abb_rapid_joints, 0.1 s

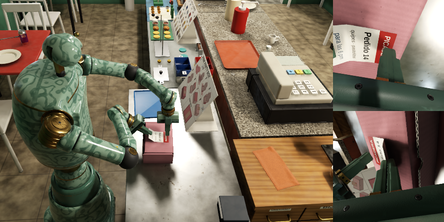R joints 66 8 -96 113 61 -136 61, 435 20 923, 76 -4 -65, -65 3 -76, 0. L joints 78 15 -78 75 107 -98 -7, 531 21 917, -1 -21 -98, 100 -6 0, 0. Torso joints 339. Base. Camera 384 -1093 2045, 9 75 -66, 99 -10 3
T_ROB_R: MoveAbsJ [66.4,7.8,-95.7,113.0,60.5,-135.5,60.6], vmax, fine, tool0;
T_ROB_R: g_MoveTo 0.0;
T_ROB_L: MoveAbsJ [77.7,15.0,-78.1,75.1,107.4,-97.7,-6.5], vmax, fine, tool0;
T_ROB_L: g_MoveTo 0.0;
Set_torso [339.1];
Set_base [0.0,0.0,0.0];

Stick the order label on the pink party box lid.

T_ROB_R: MoveAbsJ [66.4,8.0,-95.8,113.0,60.3,-135.0,60.4], vmax, fine, tool0;
T_ROB_L: MoveAbsJ [76.3,13.6,-78.4,73.6,104.9,-95.9,-7.3], vmax, fine, tool0;
